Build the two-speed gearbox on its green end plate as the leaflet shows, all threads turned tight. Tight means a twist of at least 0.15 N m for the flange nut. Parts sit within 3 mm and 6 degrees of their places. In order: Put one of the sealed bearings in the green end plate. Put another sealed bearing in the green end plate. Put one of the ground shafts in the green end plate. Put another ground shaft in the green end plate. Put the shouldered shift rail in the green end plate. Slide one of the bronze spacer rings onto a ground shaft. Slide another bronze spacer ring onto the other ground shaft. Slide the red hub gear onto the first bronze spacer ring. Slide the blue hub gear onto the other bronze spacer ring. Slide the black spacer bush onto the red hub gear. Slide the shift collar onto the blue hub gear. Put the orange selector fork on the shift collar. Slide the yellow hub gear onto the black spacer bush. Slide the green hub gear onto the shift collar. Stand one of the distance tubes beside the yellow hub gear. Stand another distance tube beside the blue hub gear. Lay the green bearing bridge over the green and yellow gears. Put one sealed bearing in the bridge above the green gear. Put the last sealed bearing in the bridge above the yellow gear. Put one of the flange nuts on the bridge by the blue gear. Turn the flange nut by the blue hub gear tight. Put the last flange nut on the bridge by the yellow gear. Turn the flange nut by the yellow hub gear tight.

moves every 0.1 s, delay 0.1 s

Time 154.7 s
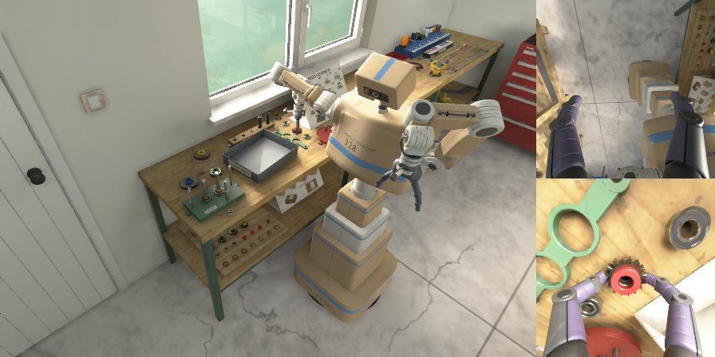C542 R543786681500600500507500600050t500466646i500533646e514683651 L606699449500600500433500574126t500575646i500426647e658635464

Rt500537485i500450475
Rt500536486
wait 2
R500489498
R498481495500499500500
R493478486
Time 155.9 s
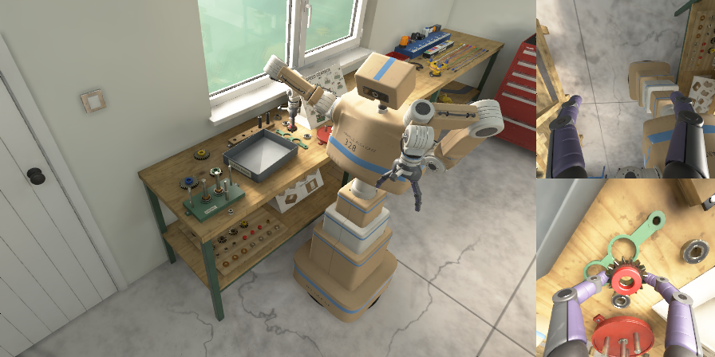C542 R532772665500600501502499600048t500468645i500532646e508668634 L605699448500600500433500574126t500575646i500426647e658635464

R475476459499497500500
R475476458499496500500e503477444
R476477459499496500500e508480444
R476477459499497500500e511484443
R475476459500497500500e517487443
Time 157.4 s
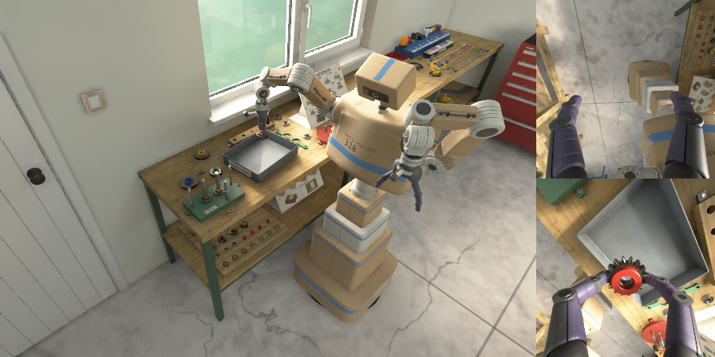C542 R490737595501600501482499598048t500468645i500532646e531648563 L606699448500600500433500574126t500575646i500426647e659635465

R482482471499498501500e503496501
R487487480499498501500e500497503
R492491488e499499503
R497495494e499500503
R500497499e499500502
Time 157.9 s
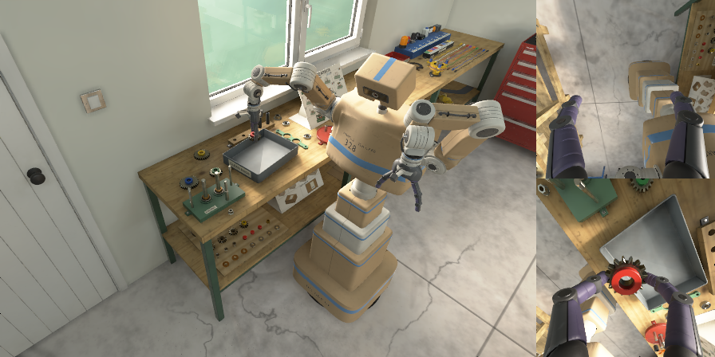C542 R482731583500600500479500598048t500468645i500533646e533647563 L606699448500600500433500574126t500575646i500426647e659635464

Re499500501
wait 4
R501498501
hold
hold
hold
B503500500
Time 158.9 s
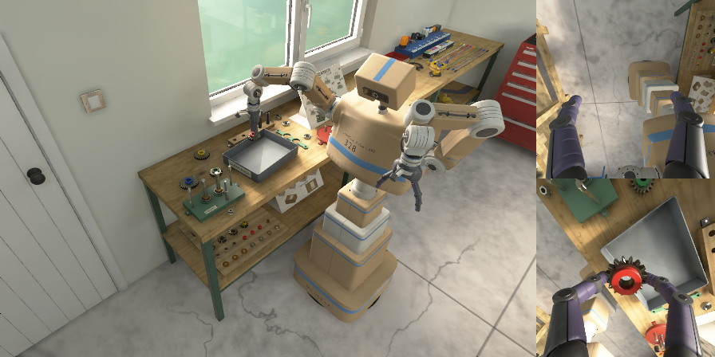C542 R482731583500600500479500598048t500468645i500533646e533647564 L606699448500600500433500574126t500575646i500426647e659635465

B509500500
B516500500
B521500500
B527500500
B532500501
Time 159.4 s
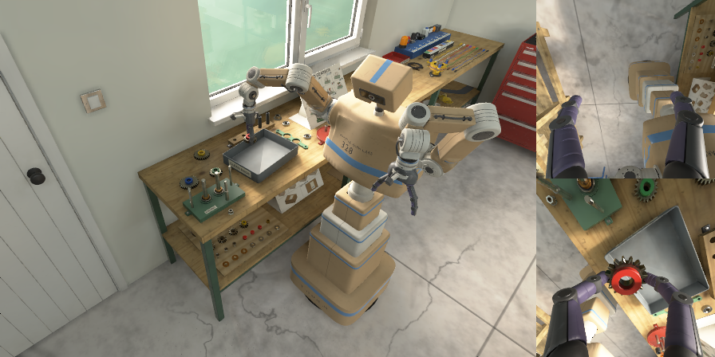C542 R476731578500600500479500598048t500468645i500533646e529647560 L600699443500600500433500574126t500575646i500426647e654635460

B536500501
B539500500
B542501500
B545501501
B546500501
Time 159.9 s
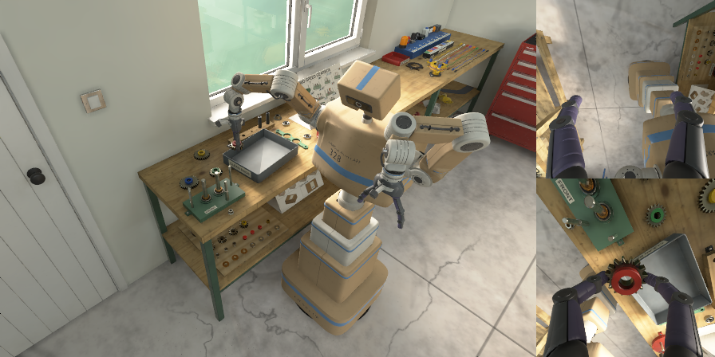C542 R461731563500600500479500598048t500468645i500533646e514647546 L585699429500600500432500574126t500575646i500426647e639635447

R501498501 B545500500
B544500500
B542500500
B539500501
B535500501
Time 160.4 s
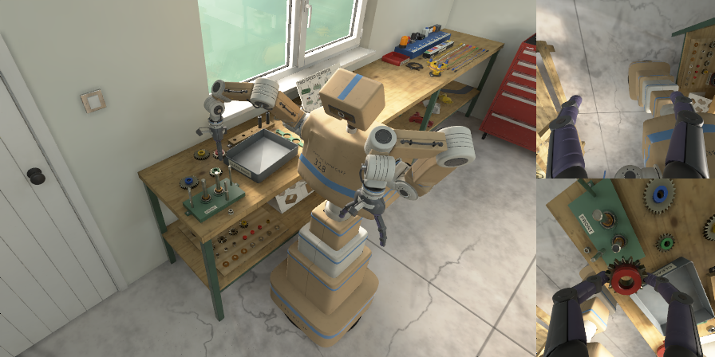C542 R443731547500600500478500598048t500468645i500533646e496647529 L567699412500600500432500574126t500575646i500426647e622635430

B531500500
B525500500
B520500500
B514500500
B507501500
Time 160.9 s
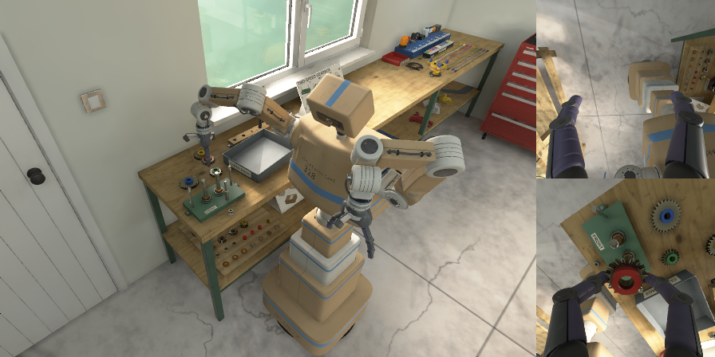C542 R432731537500600500478500598048t500468645i500533646e485647518 L557699403500600500432500574126t500575646i500426647e611635420

hold
hold
hold
hold
hold
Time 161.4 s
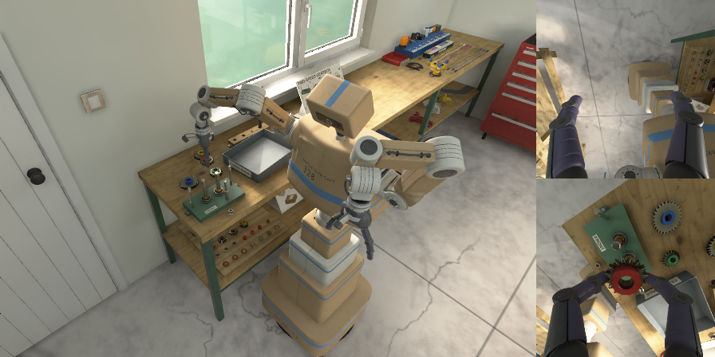C542 R432731536500600500478500598048t500468645i500533646e483647517 L556699402500600500432500574126t500575646i500426647e610635418

hold
hold
R502500500500503500500
R502502499500506500500
R502505498500509500500
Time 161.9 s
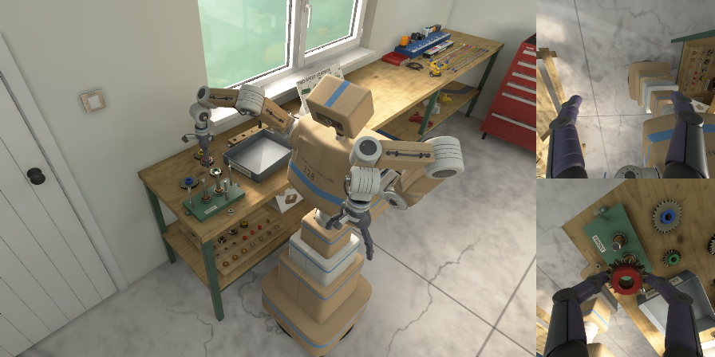C542 R432732536500600500481500598048t500468645i500533646e483647517 L556699402500600500432500574126t500575646i500426647e609635418

R503507497500511500500
R503508497500511500500
R503506498500510501500
R502503499500507501500
R502501499500505500500
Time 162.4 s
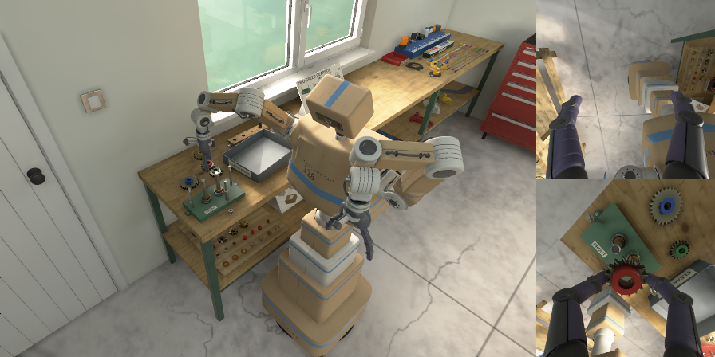C542 R433736534500600500500500600048t500468645i500533646e483649515 L556699402500600500432500574126t500575646i500426647e609635418

R502500500
R501499501500501500500
R501498501
hold
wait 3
R498502498
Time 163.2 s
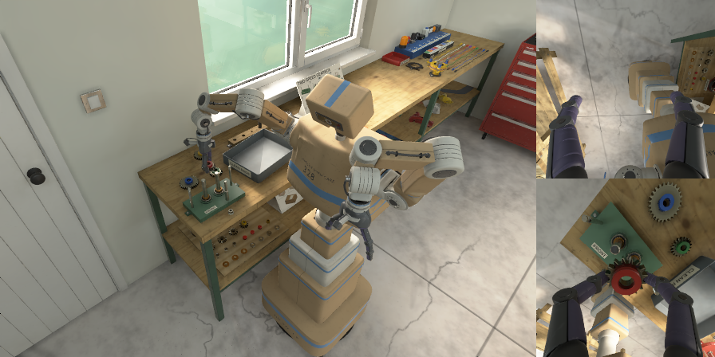C542 R433737534500600500504500600048t500468645i500533646e483649514 L556699402500600500432500574126t500575646i500426647e609635418

R495507495
R491513492
R488517490
R489517491
R492515493
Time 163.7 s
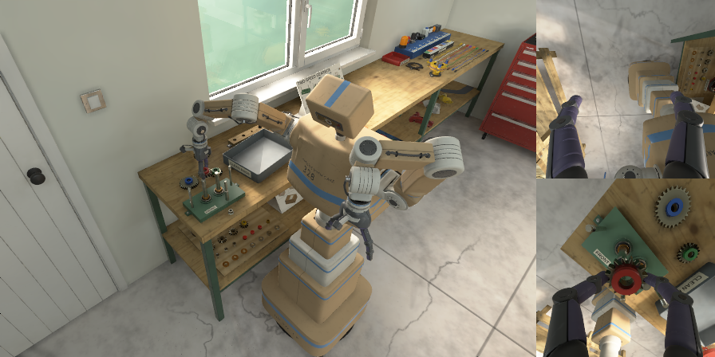C542 R428744530500600500504500600048t500468645i500533646e479653513 L556699402500600500432500574126t500575646i500426647e609635418

R496511496
R500508499
R501507501
R501508501
R501513500
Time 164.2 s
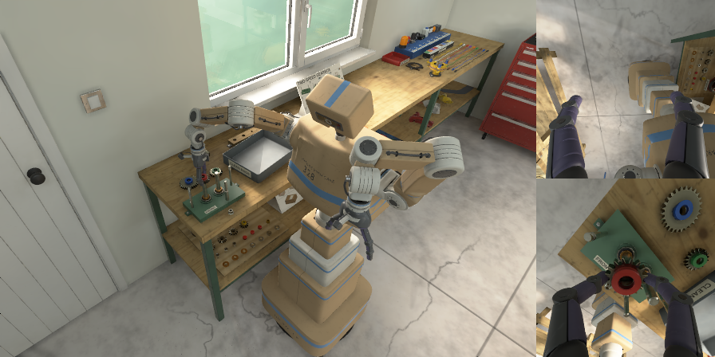C542 R426751529500600500504500600048t500468645i500533646e475658512 L556699402500600500432500574126t500575646i500426647e610635418

R501520500e492511498
R501525501
R502527501
R502525501
R501520500
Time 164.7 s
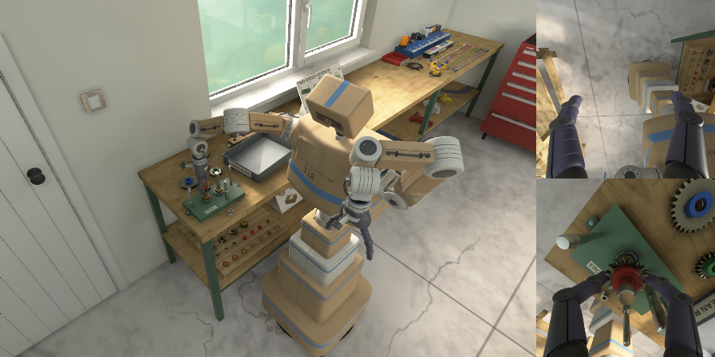C542 R426765529500600500504500600048t500468645i500533646e471665510 L556699402500600500432500574126t500575646i500426647e609635418

R501515500
R501511500
R501508500
R501506500
R502504501
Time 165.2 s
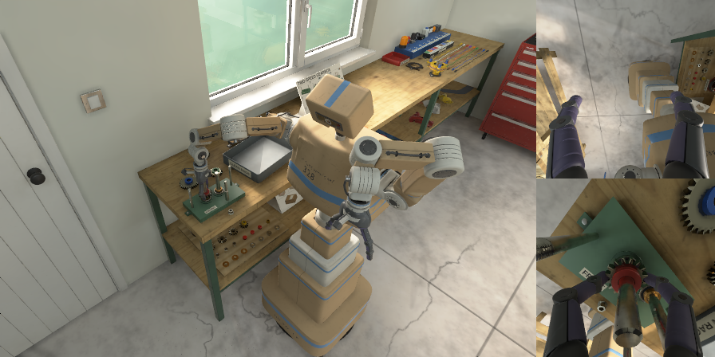C542 R426773528500600500504500600048t500468645i500533646e468671509 L556699402500600500432500574126t500575646i500426647e610635418

R501501501
R501499500
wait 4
R501499501
Rt500530489i500456481
Rt500511498i500479495
Rt500493501i500504501
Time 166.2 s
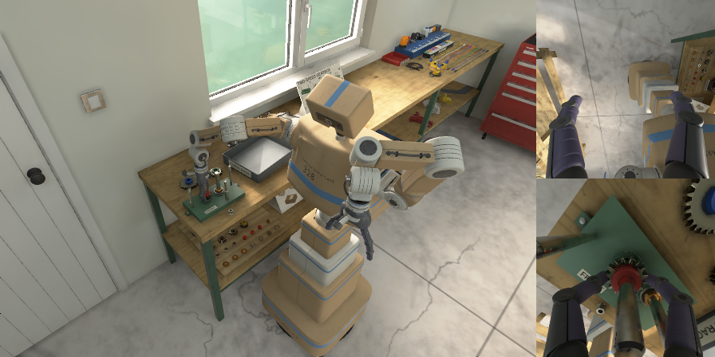C542 R426775528500600500504500600048t500468645i500533646e467673509 L556699402500600500432500574126t500575646i500426647e609635418

Rt500489501i500510501
Rt500488500i500512500
Ri500511500
Rt500497500i500504500
Rt500501500
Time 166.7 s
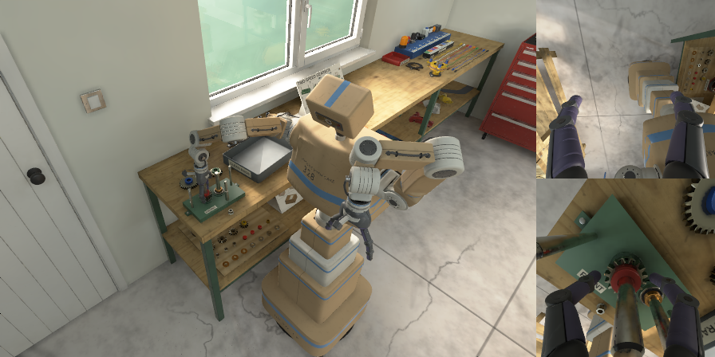C542 R426775528500600500504500600073t500455646i500544647e467673509 L556699402500600500432500574126t500575646i500426647e609635418

Ri500498500
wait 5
R501490500t500492500i500508500
R501480501t500481500i500519500
R500469502
R499460504t500489500e509475509
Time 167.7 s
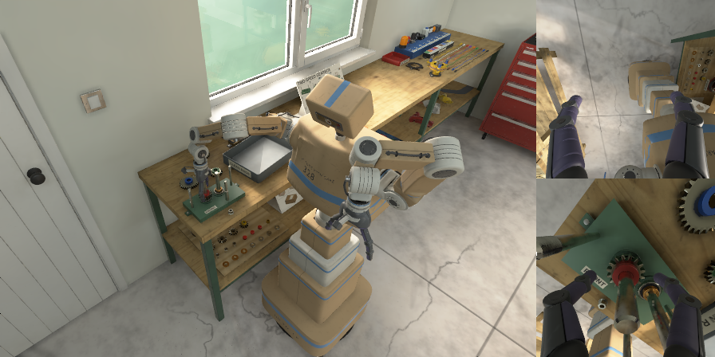C542 R426769529500600500504500600094t500444646i500554647e468670509 L556699402500600500432500574126t500575646i500426647e609635418

R497454506e509471513
R495456509
R490466515
R486480520
R482498525
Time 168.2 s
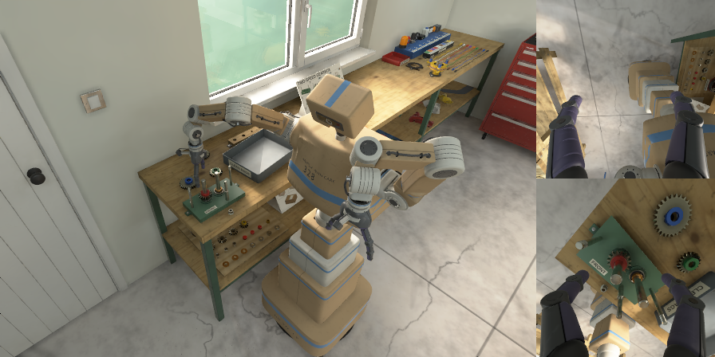C542 R422748534500600500504500600108t500437646i500562647e472657516 L557699402500600500432500574126t500575646i500426647e609635418

R479513529
R476525531
R475532533
R476534534
R477531532
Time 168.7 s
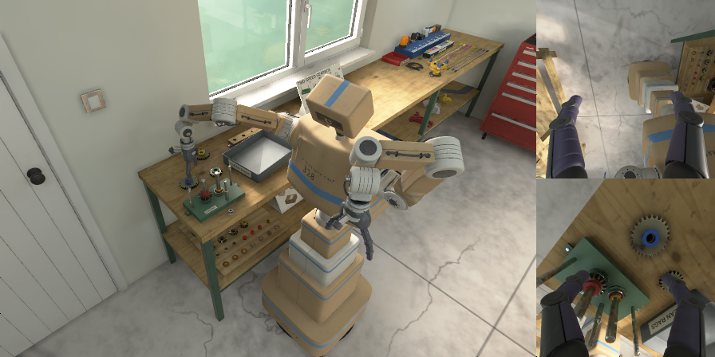C542 R409760550501600500504500600108t500437646i500562647e458665528 L556699402500600500432500574126t500575646i500426647e609635418

R480526526
R485522522
R490514515
R494507509
R497503505
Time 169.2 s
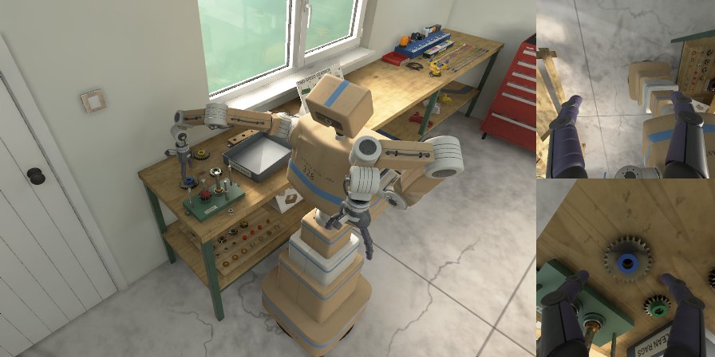C542 R400773562501600500504500600108t500437646i500562647e448678542 L556699402500600500432500574126t500575646i500426647e610635418

R499501502
R501500501
hold
hold
hold
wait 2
